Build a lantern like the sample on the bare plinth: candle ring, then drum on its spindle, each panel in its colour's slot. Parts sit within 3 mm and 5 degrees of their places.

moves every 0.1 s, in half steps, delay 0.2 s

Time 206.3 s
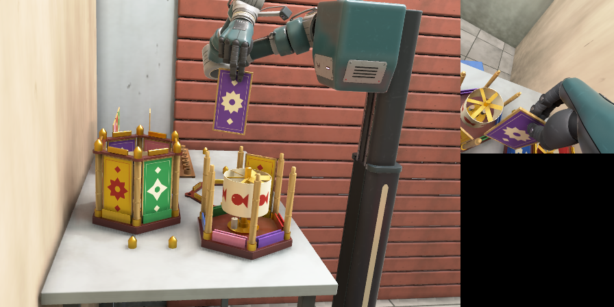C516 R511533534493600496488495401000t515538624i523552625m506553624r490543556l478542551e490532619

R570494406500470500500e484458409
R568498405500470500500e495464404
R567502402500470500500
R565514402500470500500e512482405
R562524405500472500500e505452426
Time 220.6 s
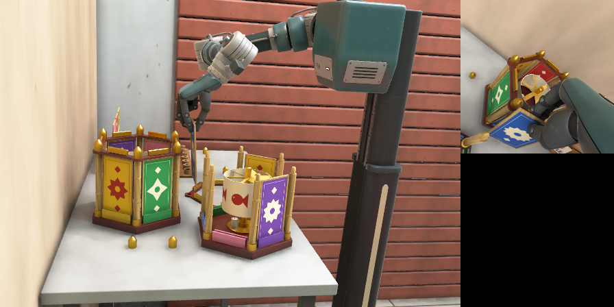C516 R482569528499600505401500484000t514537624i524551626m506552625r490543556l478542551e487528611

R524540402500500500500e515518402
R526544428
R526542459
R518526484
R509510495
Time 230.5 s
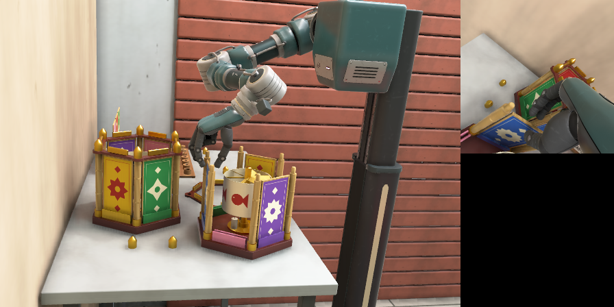C516 R492579509491599507401491487028t515523624i523567625m507567625r490541560l479539555e492535588

R405448534
R406456543r500500502l500500502
R408462553
R413468563497500501500l500500502e491472579
R423476576e496476587
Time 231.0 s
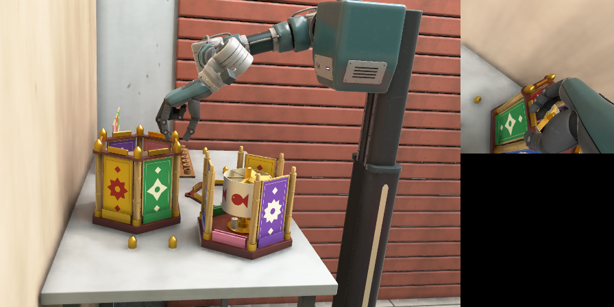C516 R467566518491599506401492486026t515526624i523567625m506567625r490540565l478539558e486525602

R431482586497498501500l501500501e503482590
R440488592e511490593
R444492598498498499500e517490594
R451498601e524494597
R455500602e530492595
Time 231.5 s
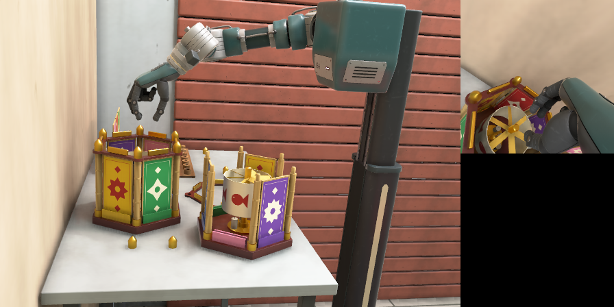C516 R450562538491600504401492485026t515526624i523567625m506567625r490540566l479539559e488521626

R458506604497500501500e536496591
R460508605e539492588
R462510606498498499500
R460508605
R460512605
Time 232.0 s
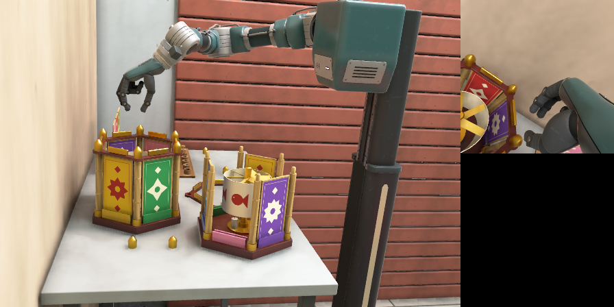C516 R438563565491600502402492485026t515526624i523567625m506567625r490540566l479539559e496519649

R459514602497500501500
R457518601
R454520600e533492540
R450526598500498500500e526492531
R448530593e521498522
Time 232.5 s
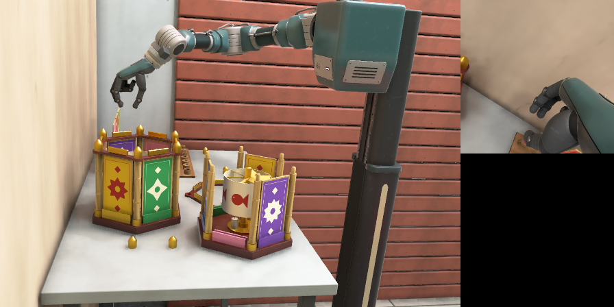C516 R425568594492600500402492484026t515526624i523567625m506567625r490540566l479539559e507518662

R450542588498500499500e511510509
R452552578e504514500
R464562554499500502500e499520493
R478562532
R493542512
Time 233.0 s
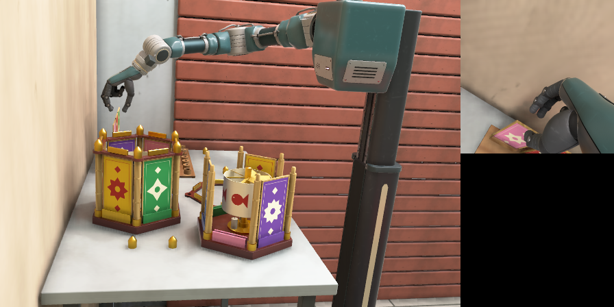C516 R412579615493600499402492483026t515526624i523567625m506567625r490540566l479539559e509520665

R501514503500500500500
hold
hold
hold
hold
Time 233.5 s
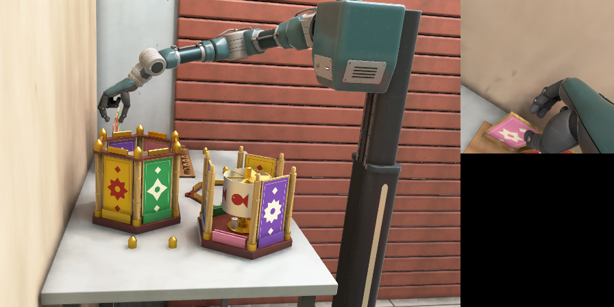C516 R411585616492600499402492483026t515526624i523567625m506567625r490540566l479539559e509522664

hold
R502496496
hold
R503496497
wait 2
R503510499t500505500i501495500m500496500
R503522497499500502500
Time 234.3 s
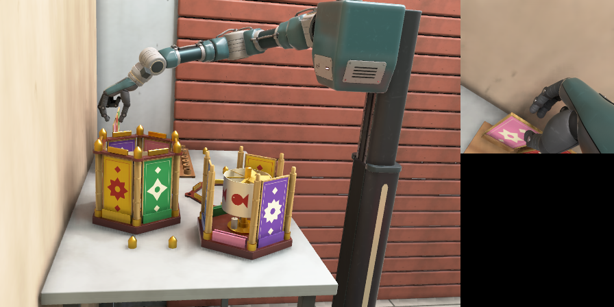C516 R411585616492600499402492483026t515526624i523567625m506567625r490540566l479539559e509522664

R503530497t500505500i500495500m500495500
R503526497t500505500i500495500m500495500
R503520497t500504500i500495500m500496500
R503514497t500505500i500495500m500495500
R503506499t500505500i500495500m500495500
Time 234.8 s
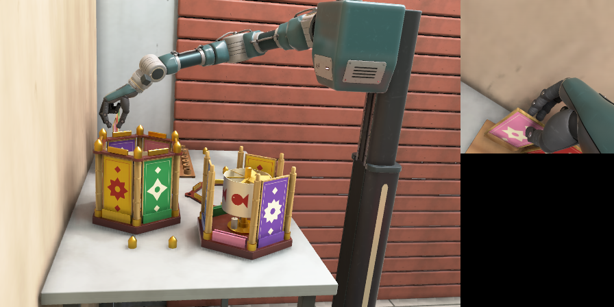C516 R411591616492600499402492483011t515533624i524559626m506560625r490540566l479539559e509524663

Rt500505500i500495500m500495500
Rt500505500i500494500m500495500
Rt500502500m500495500
R503496499t500504499i499498499m500499500
R503496499t501510496i498496498m499498498r500500498l500500499
